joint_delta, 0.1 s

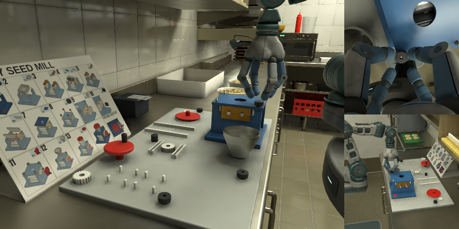R joints 67 -80 -18 127 0 71 164, 352 -100 1026, 0 0 -100, -88 -48 0, 36, tips 0 -28 158, 28 0 158, 0 27 157, -28 0 157. Torso joints 574. Base. Camera 308 717 1199, 35 -89 -30, -93 -37 1

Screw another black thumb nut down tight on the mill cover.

R481484499499500502457504t500498500i502500500m500502500r498500500 B500500500
